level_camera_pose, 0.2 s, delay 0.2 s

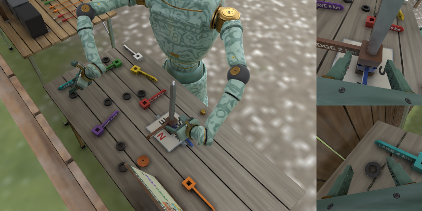R -458 1073 905, -74 67 7, 9 0 100, 68. L 70 1069 664, -53 56 64, 77 0 64, 68. Base. Camera 1871, -1 81 58, 100 1 0
R386768476426567507509500600068 L517767416447556564577500564068 B500500500

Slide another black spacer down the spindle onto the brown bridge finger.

R385770476 L518767415447556564577500564068
